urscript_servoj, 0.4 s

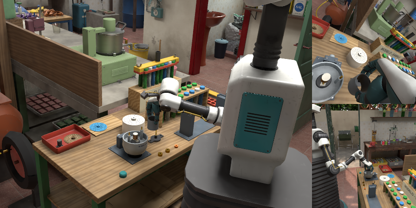R joints -7 37 117 3 -88 63, 386 -444 166, 1 -1 -100, 62 -78 2, 45, tips 15 17 124, 24 76 126, 6 77 125, -10 40 59, -21 40 54. Torso joints 447. Base. Camera 47 845 881, 22 -87 -43, -96 -28 6
servoj([-0.1136, 0.6385, 2.0346, 0.0505, -1.5441, 1.1043])
rq_move(136)
set_thumb([0.015, 0.017, 0.124])
set_index([0.024, 0.076, 0.126])
set_middle([0.006, 0.077, 0.125])
set_ring([-0.010, 0.040, 0.059])
set_little([-0.021, 0.040, 0.054])
set_torso([0.447])
set_base([0.000, 0.000, 0.0000])

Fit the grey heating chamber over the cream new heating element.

servoj([0.1404, 0.4172, 2.0551, -0.0550, -1.7240, 0.7973])
rq_move(175)
set_thumb([0.016, 0.033, 0.121])
set_index([0.023, 0.067, 0.124])
set_middle([0.006, 0.068, 0.123])
set_ring([-0.010, 0.041, 0.057])
set_little([-0.021, 0.041, 0.051])
set_base([0.000, 0.000, -0.0003])
